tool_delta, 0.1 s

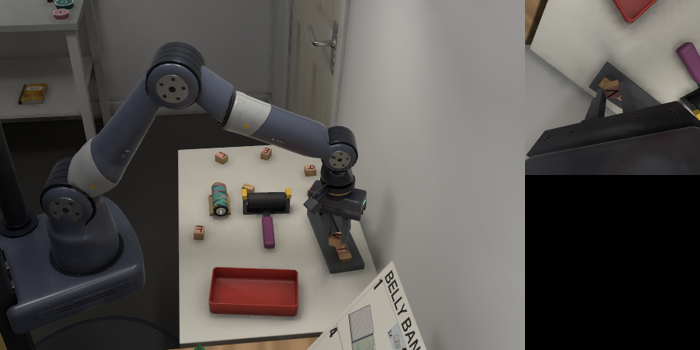R 172 920 958, 7 100 -3, -91 8 41, 27. Base. Camera 1000, 1 62 78, 100 -1 0

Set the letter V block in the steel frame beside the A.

R449521503504495453489 B500500500
